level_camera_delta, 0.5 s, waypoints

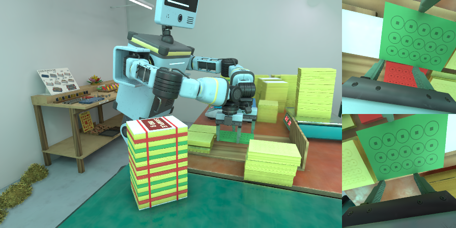R 251 378 903, -1 100 -4, 93 0 -36, 76. L 350 378 1001, 1 100 2, -93 0 36, 75. Base. Camera 464, 0 27 96, 100 2 0

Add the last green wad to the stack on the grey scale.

R528394553501521499501 L541395527499521501501 B500500500
